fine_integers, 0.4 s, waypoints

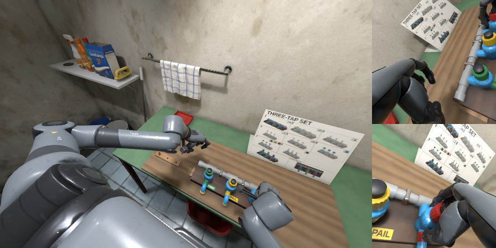R 414 -149 104, 0 -1 -100, 94 -33 1, 44, tips 16 16 124, 26 77 125, 6 75 124, -14 43 56. L 461 166 182, 1 0 -100, -81 58 -1, 22, tips 18 -20 108, 26 -73 109, 6 -44 75, -13 -40 66. Base. Camera 122 40 702, 63 35 -70, 48 -88 0
41354,-14908,10367,25522,18145,-43,4354,1634,1622,12351,2631,7726,12460,560,7526,12445,-1356,4275,5614,46140,16616,18160,-14317,27902,-50,2213,1756,-1971,10780,2638,-7314,10876,560,-4353,7453,-1313,-4045,6620,0,0,0

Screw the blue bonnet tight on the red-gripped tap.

41442,-14947,10609,15041,27448,24,4769,1640,1371,12349,2621,7822,12460,560,7872,12444,-1353,3952,6253,46137,16576,18191,-14315,27892,-36,2183,1678,-1998,10814,2637,-7269,10865,560,-4389,7410,-1322,-4044,6631,-8,-6,-1
